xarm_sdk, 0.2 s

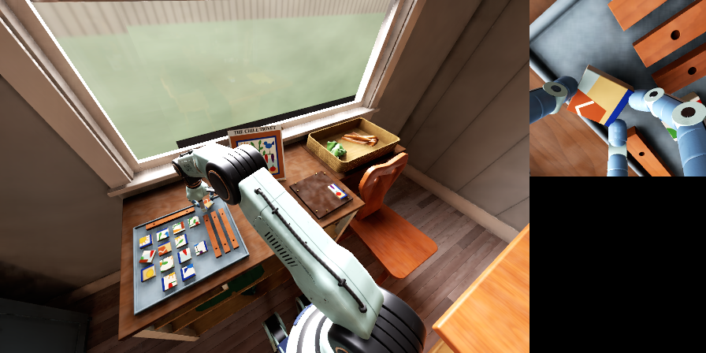R 593 196 38, 0 0 -100, -43 90 0, 43, tips 0 -47 147, 17 10 148, -18 10 148. Base. Camera 45 172 717, 61 -33 -72, -48 -88 0
arm.set_servo_cartesian([593.4, 196.3, 38.4, 179.8, 0.0, -154.7])
arm.set_gripper_position(254)
arm.move_thumb(0.0, -47.4, 146.6)
arm.move_index(17.4, 9.9, 148.0)
arm.move_middle(-17.5, 10.2, 147.7)
base.move(0.0, 0.0, 0.0)

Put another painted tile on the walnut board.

arm.set_servo_cartesian([593.4, 196.3, 49.3, 179.8, 0.0, -154.7])
arm.set_gripper_position(167)
arm.move_thumb(0.0, -43.3, 145.6)
arm.move_index(17.1, 6.7, 147.5)
arm.move_middle(-17.2, 7.4, 147.1)
